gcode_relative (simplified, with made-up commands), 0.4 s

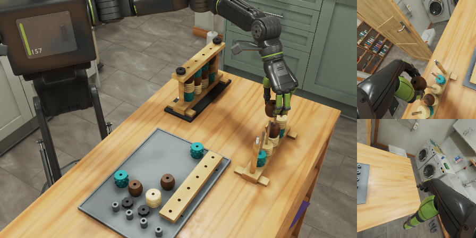R 580 -179 341, 0 0 -100, 100 0 0, 96, tips 15 -12 123, 21 106 124, 4 106 125, -13 107 122, -28 104 102. L 574 567 214, 1 1 -100, -100 -4 -1, 35, tips 16 -19 124, 24 -69 125, 6 -69 126, -10 -43 55, -22 -42 51. Base. Camera 1302 27 938, -71 24 -66, 34 94 -2

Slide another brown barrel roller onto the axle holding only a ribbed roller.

T2 G91 G1 X-0.6 Y-0.4 Z-35.7 A0.2 B0.0 C0.0 S20.0
T2 M100 (thumb) -1.6 0.1 0.6
